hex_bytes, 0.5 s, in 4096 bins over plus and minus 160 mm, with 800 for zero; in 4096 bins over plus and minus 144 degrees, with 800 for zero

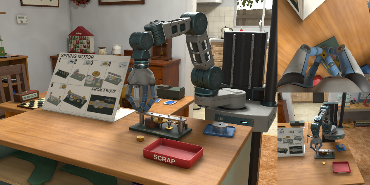R 8 339 1205, 0 100 0, 95 0 -32, 19, tips 0 -19 156, 19 0 157, 0 19 157, -19 0 157. Base. Camera 423, 0 23 97, 100 1 0

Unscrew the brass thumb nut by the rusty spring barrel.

8007FE80480480260CCFC8006B98879EB8009048009E08F8612800907800800800
